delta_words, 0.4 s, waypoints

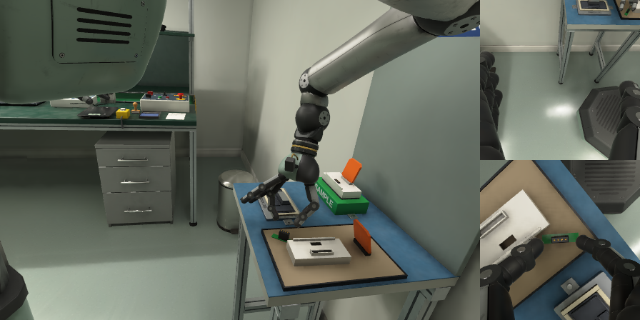R 132 355 511, -19 90 -38, -90 0 44, 34, tips 0 -27 144, 23 103 129, 0 25 147, -23 101 130. L -403 162 792, 83 55 6, 7 0 -100, 126, tips 0 76 145, 23 -74 147, 0 -74 147, -23 -74 147. Base. Camera 425, 3 40 92, 100 -7 0

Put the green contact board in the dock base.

R down 39 near 2 tipaway 0 open 1t500500500i500500500m500500500r500502498 L right 0 tipaway 0 B500500500
